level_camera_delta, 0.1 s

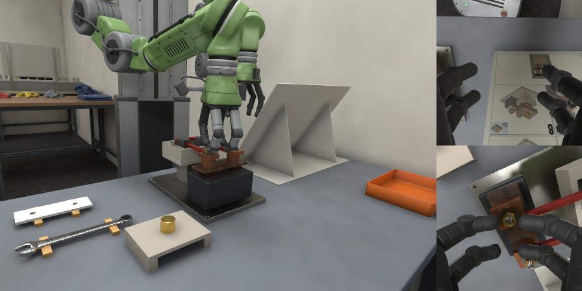R 6 146 535, 0 100 0, -30 0 95, 19, tips 19 -18 130, 18 18 131, -18 17 130, -18 -18 130. L 82 103 828, -1 100 0, 78 0 63, 72, tips 18 44 146, 18 -44 147, -18 -44 147, -18 44 147. Base. Camera 271, 1 25 97, 100 -5 0

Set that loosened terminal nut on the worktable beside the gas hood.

R501501491500558499501t500500500i500501500m500500500r500500499 L500500500500500500501t500499500i500500500m500500500r500500500 B500500500
